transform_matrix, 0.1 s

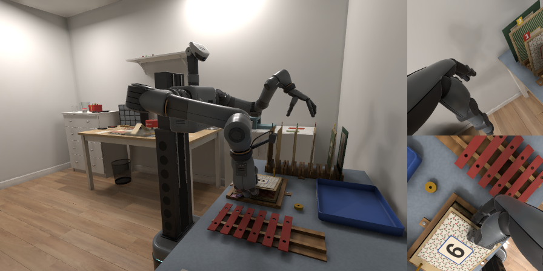R 499 -408 53, 1 80 -59, 5 -59 -80, 8, tips 18 35 123, 25 60 125, 6 59 124, -14 43 57. L 598 154 233, 0 0 -100, -100 0 0, 96, tips 17 13 122, 29 -106 123, 6 -107 125, -18 -107 121. Base. Camera 655 -1052 348, -46 87 -19, 89 46 -3
right matrix: 0.998 0.054 0.012 0.499 0.023 -0.593 0.805 -0.408 0.050 -0.803 -0.594 0.053; gripper: 0.008; thumb: 0.018 0.035 0.123; index: 0.025 0.060 0.125; middle: 0.006 0.059 0.124; ring: -0.014 0.043 0.057
left matrix: 0.001 -1.000 -0.001 0.598 -1.000 -0.001 0.001 0.154 -0.001 0.001 -1.000 0.233; gripper: 0.096; thumb: 0.017 0.013 0.122; index: 0.029 -0.106 0.123; middle: 0.006 -0.107 0.125; ring: -0.018 -0.107 0.121
base: 0.000 0.000 0.000

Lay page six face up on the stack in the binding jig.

right matrix: 0.998 0.060 0.017 0.499 0.031 -0.709 0.704 -0.417 0.055 -0.702 -0.710 0.052; gripper: 0.024; thumb: 0.017 0.026 0.123; index: 0.026 0.067 0.124; middle: 0.006 0.069 0.124; ring: -0.014 0.040 0.064
left matrix: 0.000 -1.000 -0.001 0.598 -1.000 0.000 0.001 0.154 -0.001 0.001 -1.000 0.233
